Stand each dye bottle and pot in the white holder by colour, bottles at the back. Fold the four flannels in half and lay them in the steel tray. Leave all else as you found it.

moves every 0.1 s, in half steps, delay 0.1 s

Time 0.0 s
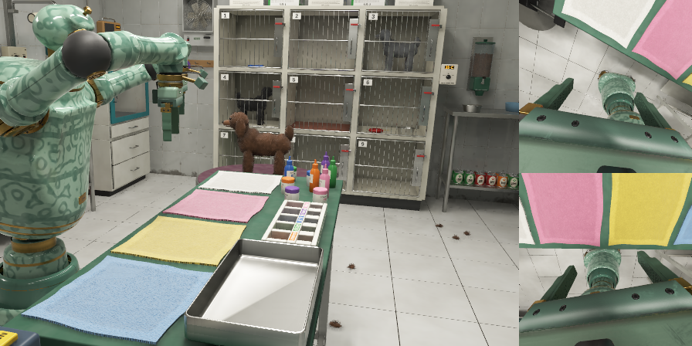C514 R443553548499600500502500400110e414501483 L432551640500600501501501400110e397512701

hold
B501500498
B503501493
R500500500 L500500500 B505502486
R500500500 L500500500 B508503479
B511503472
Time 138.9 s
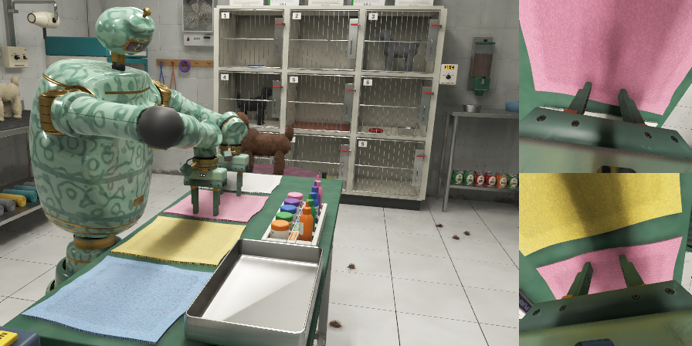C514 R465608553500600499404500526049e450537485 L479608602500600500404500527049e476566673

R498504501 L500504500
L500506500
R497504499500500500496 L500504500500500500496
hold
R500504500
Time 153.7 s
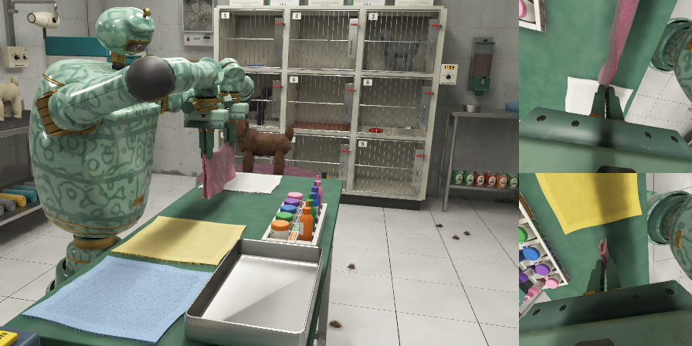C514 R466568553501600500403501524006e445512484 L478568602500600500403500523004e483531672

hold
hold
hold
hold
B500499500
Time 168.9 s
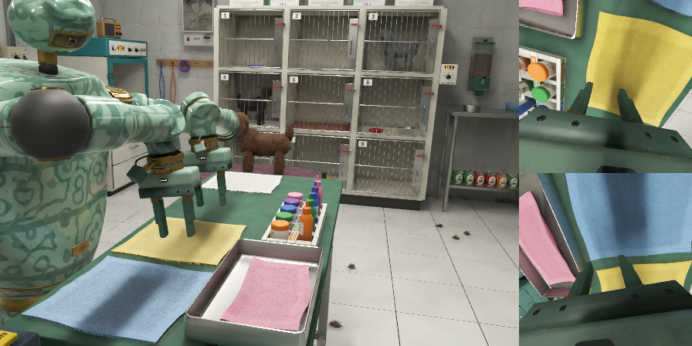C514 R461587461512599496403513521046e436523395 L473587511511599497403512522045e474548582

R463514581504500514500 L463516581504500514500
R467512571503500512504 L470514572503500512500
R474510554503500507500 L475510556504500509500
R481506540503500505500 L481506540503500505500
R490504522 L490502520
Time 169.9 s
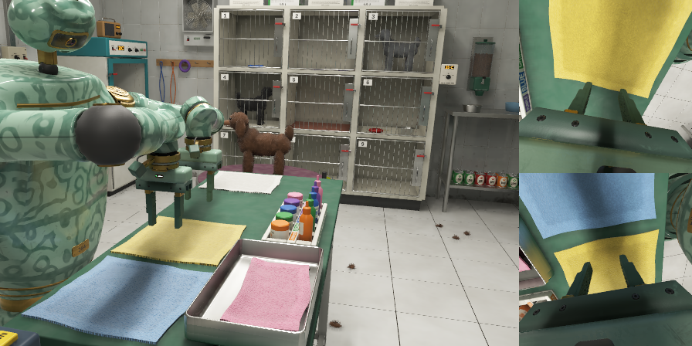C514 R450591485500600499402500522050e446529414 L463591534500600500402500522048e460549605

R497510499 L500510500
R499522498 L498522501
R501534497 L498536501
R499544498 L498546501
R498548496502502499500 L498550501
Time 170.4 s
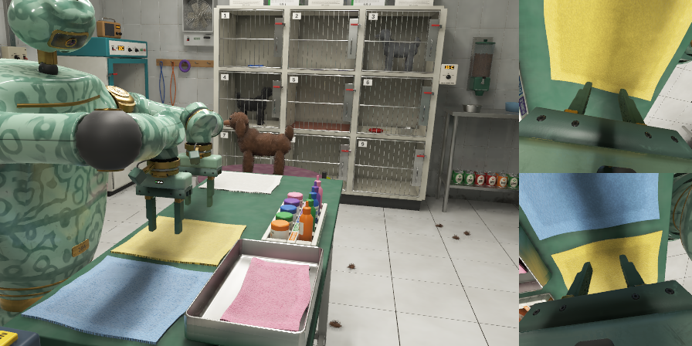C514 R450596485500600499402500522050e446532414 L463596534500600500402500522048e458552605

R499546498 L498546501
R499534498 L500536500
R499522498 L500524500500502500500
R499510498
L497502499
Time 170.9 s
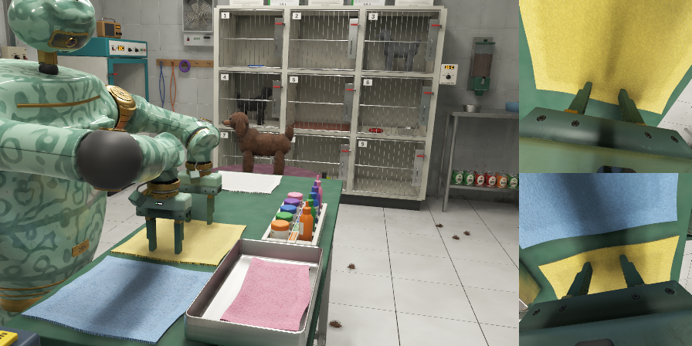C514 R450607484500600500403500523050e446539414 L463608535500600500403499523048e456559606

hold
hold
hold
R500502500 L500500500
R500504500 L500502500
R498504501 L500504500
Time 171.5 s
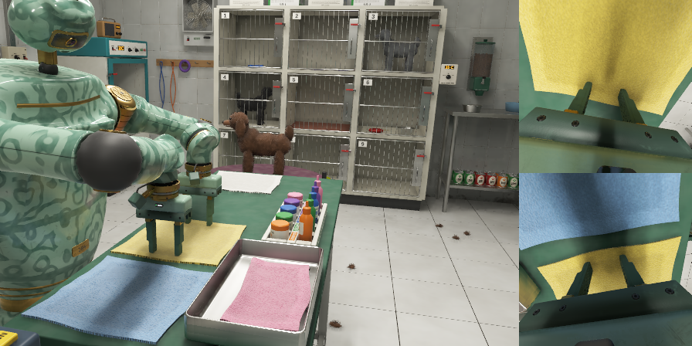C514 R450607484500600500403500523050e446539414 L462608534500600500403500523048e456559606

R498504501 L498504501
R498504501 L498504501
R500504500500500500494 L500504500500500500496
R500504500
L498504501
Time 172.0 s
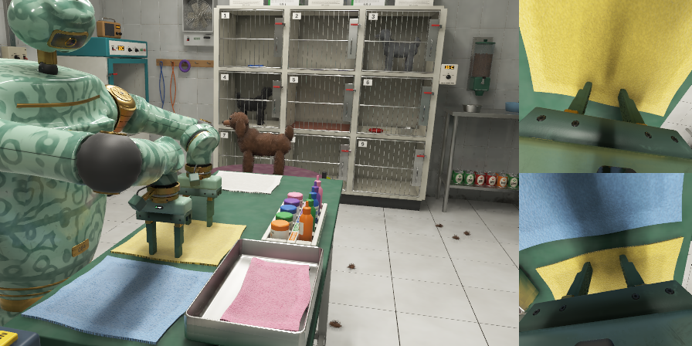C514 R450608484500600500403500523049e446539414 L463609534500600500403500523045e455559606

R500504500
R500504500500500500494 L498504501500500500494
hold
R500504500500500500494 L500504500501500502494
hold
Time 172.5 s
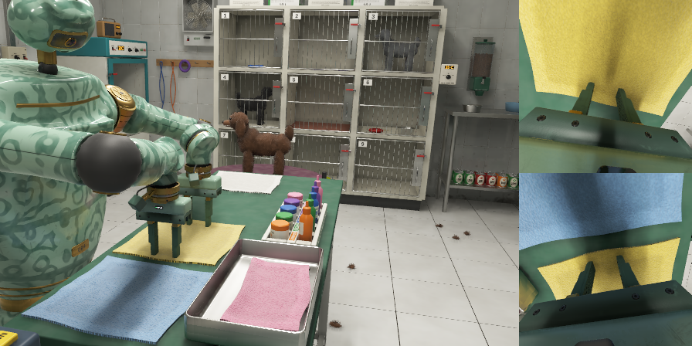C514 R450608484500600500403500522040e446540414 L463609534500600500403500523040e455559606

R500504500500502500494 L500504500500498500493
hold
R500502500500500500494 L498504501500500500494
hold
R500504500500500500493 L498504501500500500494
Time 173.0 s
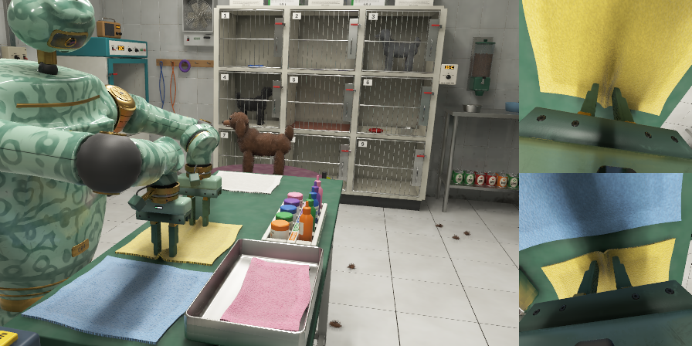C514 R450608484500600500403500523025e446540414 L463609534500600500403500523025e455559606

hold
R499504498500500500495 L498504501501500502494
hold
R501504497500500500494 L500506500500500500494
hold
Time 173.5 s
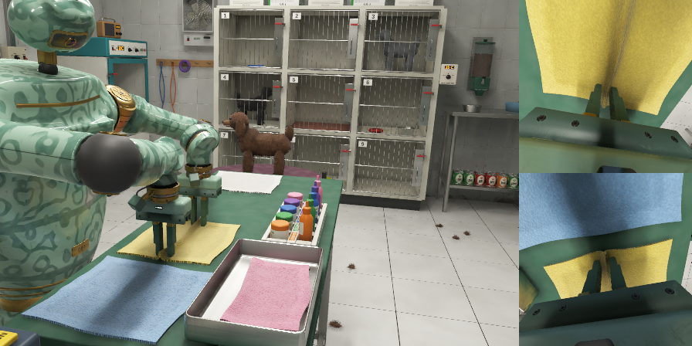C514 R450608484500600501403500523016e446540414 L463609534500600500403500523015e455559606

R500504500498500501494 L498504501500500500494
R500504500498500501494 L498504501501500502495
hold
hold
hold
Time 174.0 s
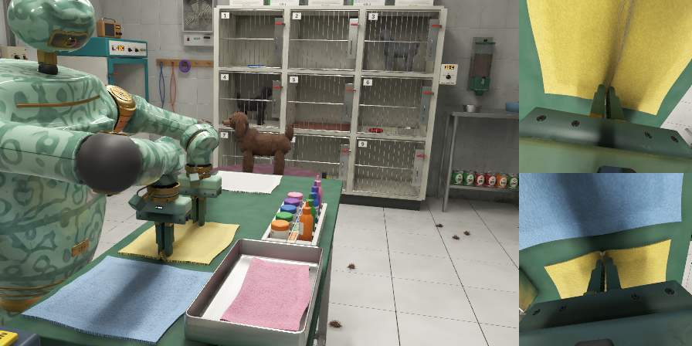C514 R450608484500600500403500523005e446540414 L463609534500600501403500523005e455559606

R500504500500500500490 L498504501500500500490
hold
hold
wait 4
R500494500 L498494501
R500482500 L498482501
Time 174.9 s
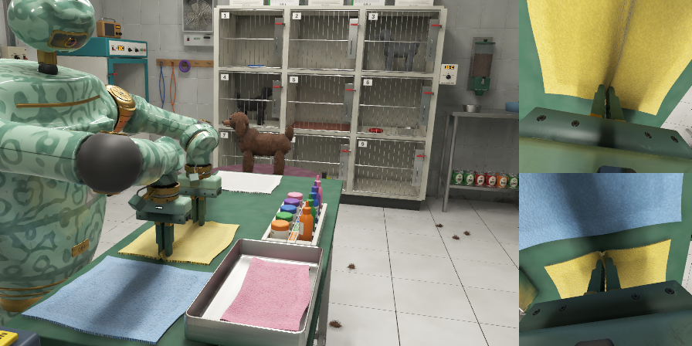C514 R450608484500600500403500523004e446539414 L462608534500600500403500523004e456559606

R499470498 L498470501
R497460499 L498460501
R498454501 L500454500
R500452500 L500452500
R500450500 L498450501
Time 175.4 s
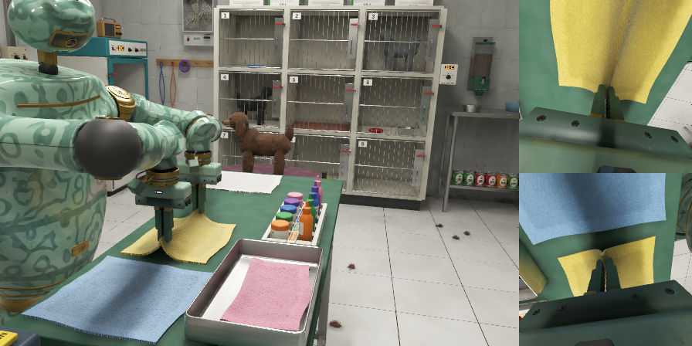C514 R450598484500600500403500523004e446534413 L463599534500600500403500523004e458554605

R497452499 L498450501
R498452501 L498450501
R498450501 L497452499
R500450500 L500452500
R500450500 L500450500499500503500
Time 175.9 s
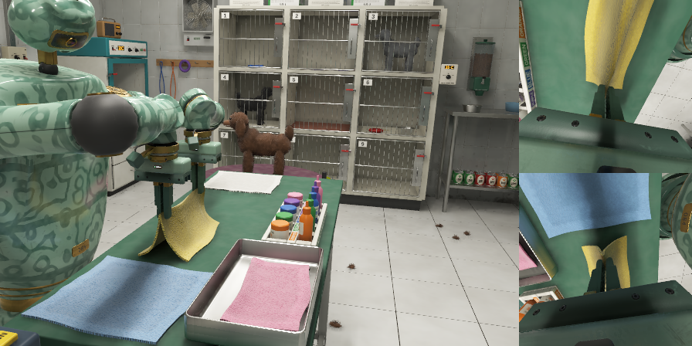C514 R450585484500600500403500523004e445525413 L462585534500600500403500522004e460545605

R498452501 L498450501
R498452501 L498452501
R498456501 L497456499
R499462498 L499462498
R500470500 L500470500
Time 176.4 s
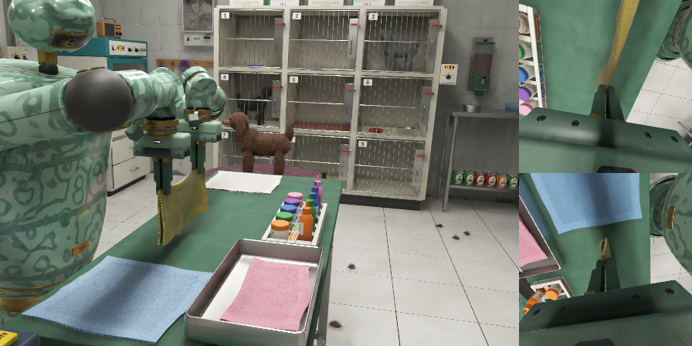C514 R450571484500600500403500523004e443516413 L462571534499600500403499522004e462535604

R498478501 L498478501
R498488501 L498488501
hold
hold
hold
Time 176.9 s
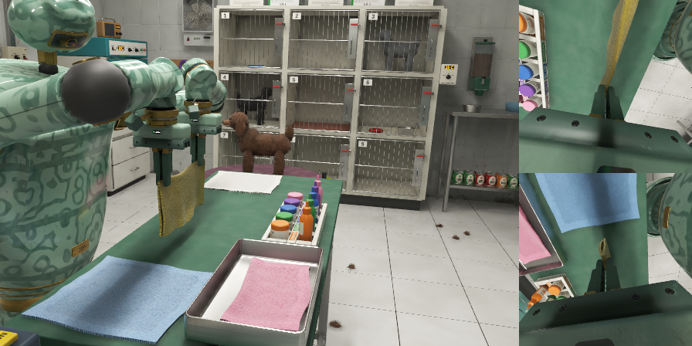C514 R450568484500600500403500523004e442514413 L462568534499600500403499522004e462533604

hold
hold
hold
R502500486 L502498486
R506498471499500498500 L506498471501500497500
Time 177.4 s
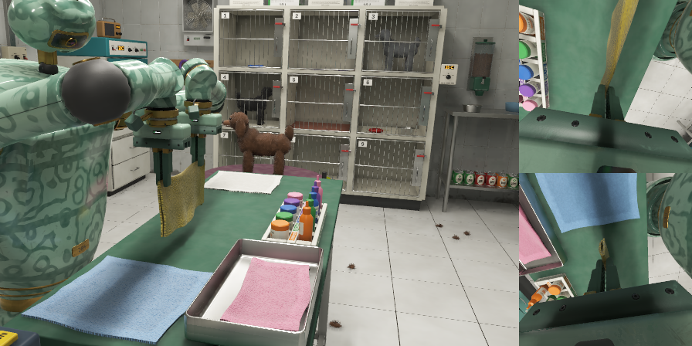C514 R450568484500600500403500523004e442514413 L462568534499600499403499522004e462533604

R510496456 L508496456
R513496448498500496500 L511496448498500496500e535502448
R515496442498500496500 L513496443498500496500e536504441
R517494437498500496500 L513494439498498496500
R516494435498500496500 L514494436498498496500
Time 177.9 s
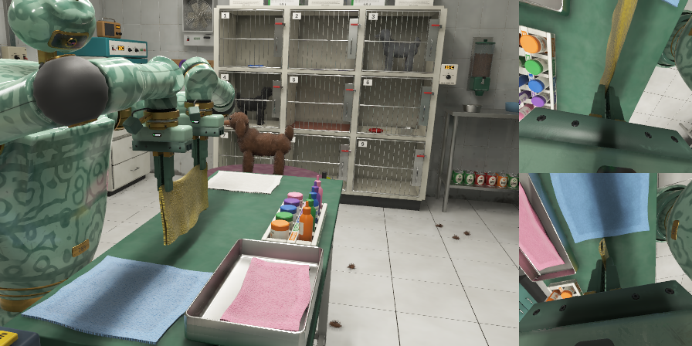C514 R454568471503600500403503523004e438513402 L466568521502600500403502522004e471532591

R514496436498498496500 L514496436498500496500
R516496435498498496500 L514496436497500495500
R516496435498500496500 L514494436
R514494436498500496500 L514494436500500496500e518498434
R515494438498500496500 L514494436499498494500
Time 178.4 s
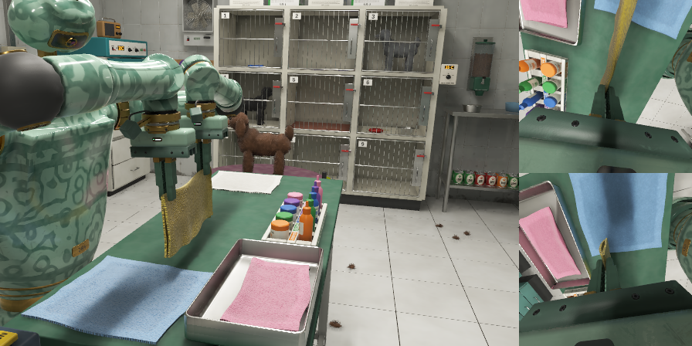C514 R458567453506600499403506522004e429512389 L470567503505600499403505522004e478530574

R517496437498500496500 L514496436497498495500
R519496436497500495500 L517496437497500495500
R524494438497500495500 L522494439497500495500
R530494442497498495500 L528494443497500495500
R537496447497498495500 L538496449497500493500e501512451
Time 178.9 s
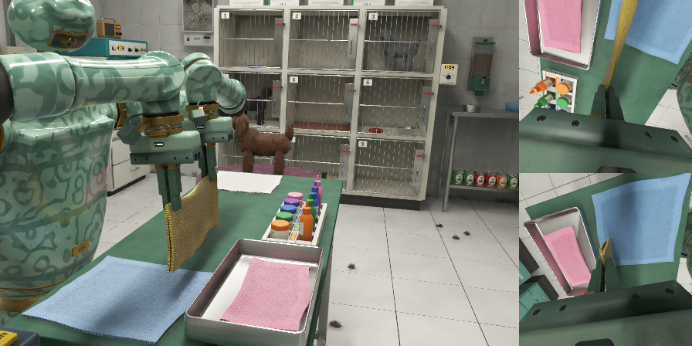C514 R464566435509600498403510521004e419513379 L476565486509600499403509521004e481529557

R545498455498500492500 L547498454497500493500e499518456
R553498462498500490500 L553498462498500492500e499516465
R558498468498500490500 L558496468498500490500e499518470
R561498474498500492500 L562498473496500491500
R564496477498500492500 L567500478498500490500
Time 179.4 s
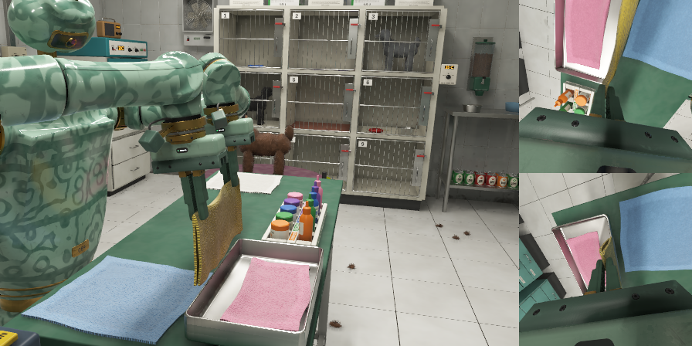C514 R478566424516599497404516521004e417513377 L490565474515599497403516521004e481533545

R563498479498500490500 L565498478498500490500
R562500477497500488500 L565498478497500488500
R562500477498500490500 L565500478497500488500
R563502479498500490500 L565502478497500488500e491528467
R564506481498500490500 L566506480497500488500e490530465
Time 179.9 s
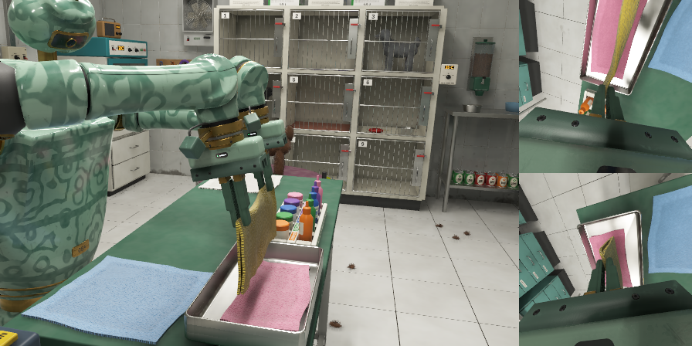C514 R498566417524597495405524520004e424515382 L509566467524597495405524521004e479539535

R563510484497500488500 L566508485497500488500e489526468
R562514486497500488500 L566514485497500488500e489520472
R558518488497500488500 L562520486497500488500
R545528492498500490500 L547528491498500490500
R529536495499500494500 L531534496498500492500
